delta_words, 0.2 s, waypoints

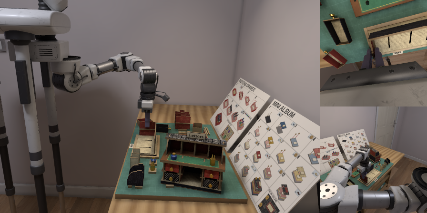R -45 416 1086, 0 100 0, -2 0 -100, 10. Base. Camera 506, 1 29 96, 100 -3 0

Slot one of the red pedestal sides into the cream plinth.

R down 1 tipaway 0 open 5 B500501500
